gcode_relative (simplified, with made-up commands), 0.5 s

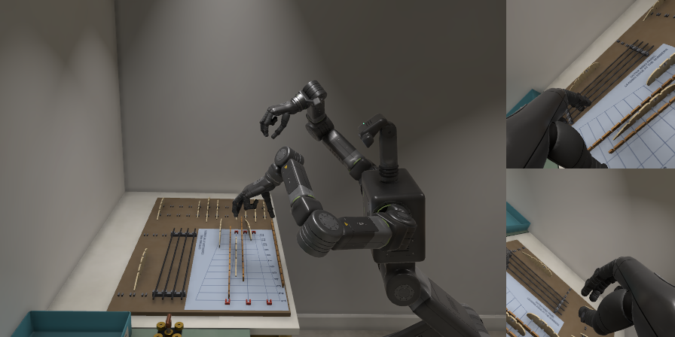R 470 -72 447, 33 11 -94, 88 32 34, 14, tips 15 33 124, 24 61 125, 6 61 126, -10 40 66, -21 39 60. L 495 159 231, 0 -1 -100, -100 0 0, 96, tips 15 12 123, 23 -106 124, 6 -106 125, -10 -40 66, -21 -39 60. Base. Camera 373 1504 820, 9 -95 -31, -99 -11 4

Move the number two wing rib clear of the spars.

T1 G91 G1 X-0.6 Y-4.0 Z0.0 A0.1 B0.0 C0.0 S13.4
T2 G91 G1 X-0.5 Y-3.4 Z0.7 A0.2 B0.0 C0.0 S96.0
M100 (base) 11.4 -116.9 12.3
